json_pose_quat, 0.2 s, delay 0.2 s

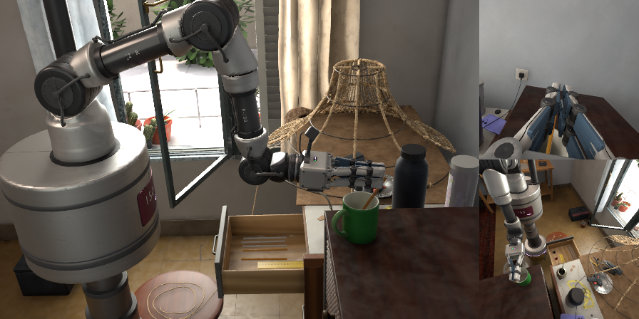R 685 -82 515, 99 -12 -7, -12 -99 0, 6. Camera 485 -1084 1108, -8 88 -47, 100 5 -7
{"arm": {"position": [0.685, -0.082, 0.515], "rotation": [0.041, 0.731, -0.046, 0.679], "gripper": 0.006}}

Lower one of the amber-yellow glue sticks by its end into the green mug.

{"arm": {"position": [0.680, -0.082, 0.496], "rotation": [0.042, 0.731, -0.048, 0.679], "gripper": 0.000}}
